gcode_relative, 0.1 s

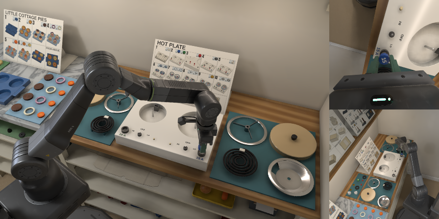R 530 -420 123, 0 0 -100, 76 65 0, 30. Base. Camera -101 -733 1019, 55 44 -71, 62 -79 -1

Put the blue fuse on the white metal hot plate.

G91 G1 X0.3 Y0.1 Z-2.1 A0.0 B0.0 C0.0 S20.6
